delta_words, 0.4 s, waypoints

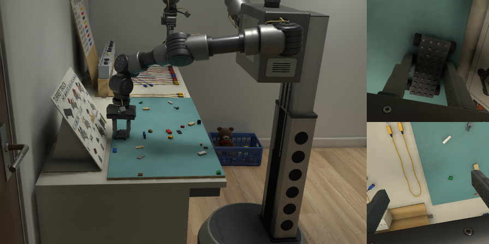R -53 344 1995, 0 100 0, 12 0 -99, 110. L -223 644 1485, 0 100 0, -100 0 3, 41. Base. Camera 668, 2 36 93, 100 -4 0

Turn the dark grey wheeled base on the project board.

R right 0 L down 1 tipaway 0 close 41 B500500500
